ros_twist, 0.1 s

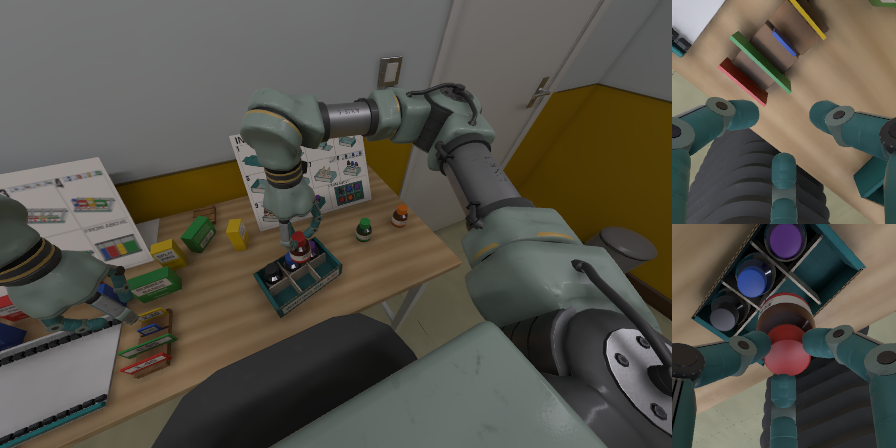R 419 -86 1033, 0 0 -100, -90 -44 0, 25, tips 0 -19 146, 19 12 147, -18 10 146. L 402 255 1009, 0 0 -100, 96 -26 0, 39, tips 0 28 146, 24 -14 147, -24 -14 147. Base. Head -25 47. Camera 99 -33 1408, 62 -28 -73, -42 -91 0

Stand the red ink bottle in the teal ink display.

right_twist: {linear: {x: -0.088, y: 0.164, z: -0.072}, angular: {x: -0.05, y: -0.06, z: 0.16}}
right_gripper: {position: 0.011}
right_thumb: {thumb_x: 0.000, thumb_y: 0.000, thumb_z: 0.000}
right_index: {index_x: 0.000, index_y: 0.000, index_z: 0.000}
right_middle: {middle_x: 0.000, middle_y: 0.000, middle_z: 0.000}
left_twist: {linear: {x: 0.000, y: 0.006, z: -0.001}, angular: {x: 0.00, y: 0.00, z: 0.00}}
left_gripper: {position: 0.039}
left_thumb: {thumb_x: 0.000, thumb_y: 0.000, thumb_z: 0.000}
left_index: {index_x: 0.000, index_y: 0.000, index_z: 0.000}
left_middle: {middle_x: 0.000, middle_y: 0.000, middle_z: 0.000}
cmd_vel: {linear: {x: 0.000, y: 0.000}, angular: {z: 0.00}}
head: {pan: 0.00, tilt: 0.00}
